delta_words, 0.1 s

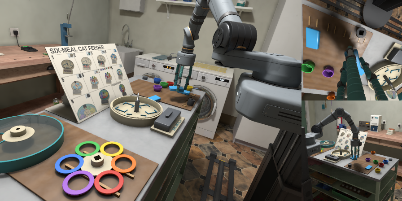R 211 313 990, -1 100 1, 60 2 -80, 56. Base. Camera 409, 5 39 92, 99 -13 0

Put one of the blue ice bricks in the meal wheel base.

R left 35 up 13 near 47 tipnear 1 close 6 B500500500
